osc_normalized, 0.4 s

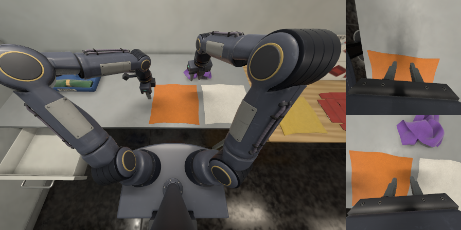R 524 -130 994, 16 2 -99, 18 -98 1, 36. L 446 133 947, 0 0 -100, 100 0 0, 36. Base. Head 0 63. Camera 36 0 1488, 45 0 -89, 0 -100 0

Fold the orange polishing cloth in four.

[-0.087, -0.019, -0.072, -0.042, 0.041, 0.416, 0.35, 0.000, 0.000, 0.000, 0.000, 0.000, 0.000, 0.34, 0.000, 0.000, 0.000, 0.000, 0.000]
